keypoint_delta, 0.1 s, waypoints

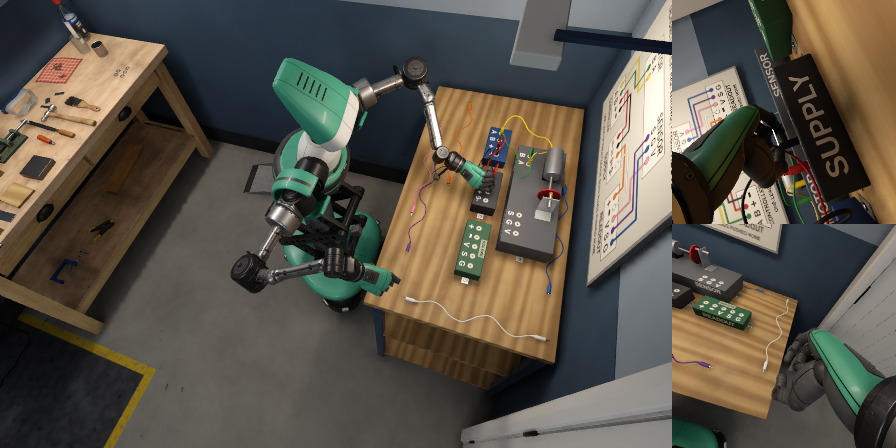R 13 1116 456, 12 94 33, 90 3 -43, 10, tips 18 29 107, 17 65 108, 6 44 74, -10 40 66, -22 39 59. L 444 1269 877, 92 36 17, -19 2 98, 0, tips 10 -36 105, 20 -54 108, 7 -45 62, -10 -43 56, -22 -42 51. Base. Camera 1347, -10 86 50, 99 11 0

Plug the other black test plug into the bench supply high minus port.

R503500500496500502504501498t500500501i500500500m500500500r500500499l501500500 L499513497497503506499503498t509488495i501512493m500500500r500500500l501501502 B500500500
